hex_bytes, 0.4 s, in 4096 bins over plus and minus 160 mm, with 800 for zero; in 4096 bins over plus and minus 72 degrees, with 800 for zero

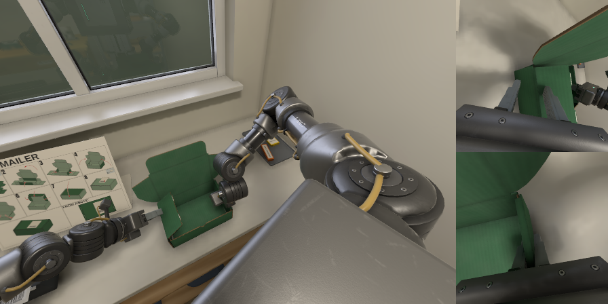R -28 679 410, -21 90 39, 88 0 48, 10. L -258 618 307, 44 63 64, 80 -60 4, 44. Base. Camera 1471, 0 71 71, 100 0 0

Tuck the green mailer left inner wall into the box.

800800800800800800EAE7479348AA8CF7FA801993800800800
